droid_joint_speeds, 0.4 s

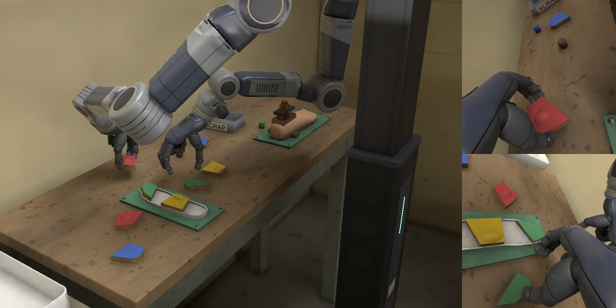R joints -23 11 -33 89 2 -61 9, 349 140 65, -1 2 -100, 66 75 1, 56, tips 15 11 125, 23 83 125, 6 83 126, -10 40 66, -22 39 59. L joints 46 51 -85 63 86 -56 -64, 528 169 51, 0 0 -100, -35 94 0, 52, tips 15 -13 124, 24 -80 126, 7 -80 126, -10 -42 56, -22 -42 51. Torso joints 735. Base. Camera -420 1028 645, 52 -74 -42, -82 -57 -2

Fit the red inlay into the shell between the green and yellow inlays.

[-0.04, -0.13, 0.14, 0.11, -0.84, -0.34, 1.31, 0.41, 0.000, 0.000, 0.000, 0.000, -0.003, 0.000, 0.000, 0.000, 0.000, 0.000, 0.000, 0.000, 0.000, 0.000, 0.000, -0.01, 0.00, 0.00, -0.01, 0.00, 0.00, 0.00, 0.61, 0.000, 0.000, 0.000, 0.000, 0.000, 0.000, 0.000, 0.000, 0.000, 0.000, 0.000, 0.000, 0.000, 0.000, 0.000, 0.000, 0.000, 0.000, 0.000]
